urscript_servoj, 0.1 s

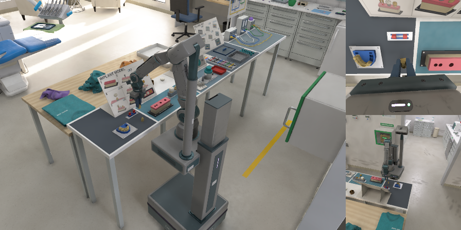R joints -12 9 5 125 -1 46 8, 418 108 113, 0 0 -100, 17 -99 0, 14. Torso joints 502. Base. Camera -815 1036 1179, 56 -57 -60, -70 -71 3
servoj([-0.2060, 0.1545, 0.0953, 2.1832, -0.0227, 0.8041, 0.1462])
rq_move(223)
set_torso([0.502])
set_base([0.000, 0.000, 0.0000])

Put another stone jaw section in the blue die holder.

servoj([-0.3568, 0.1814, 0.1316, 2.1568, -0.0313, 0.8048, 0.5740])
rq_move(255)
set_base([0.000, 0.000, 0.0003])
